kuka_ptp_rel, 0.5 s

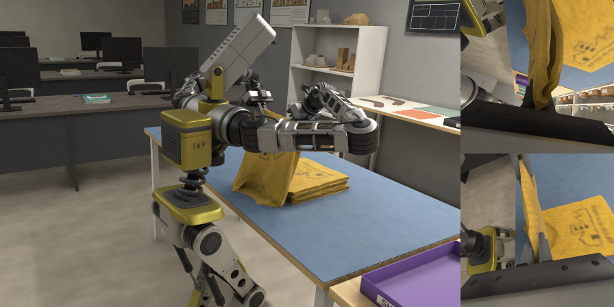R joints 102 62 -81 127 -53 64 -21, 318 -84 286, -4 68 -73, 100 -4 -9, 8. L joints 102 55 -81 124 -53 63 158, 322 54 286, -9 -68 -73, 100 -4 -9, 8. Torso joints 380. Base. Camera -651 -1074 646, 55 77 -32, 82 -57 3

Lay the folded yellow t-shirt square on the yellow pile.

R: PTP_REL {A1 -3.54, A2 -3.87, A3 -3.31, A4 -8.77, A5 -1.53, A6 0.12, A7 -7.02}
R: GRIP(5.5)
L: PTP_REL {A1 -4.57, A2 -3.88, A3 -2.06, A4 -9.10, A5 -1.50, A6 0.60, A7 -7.44}
L: GRIP(5.4)
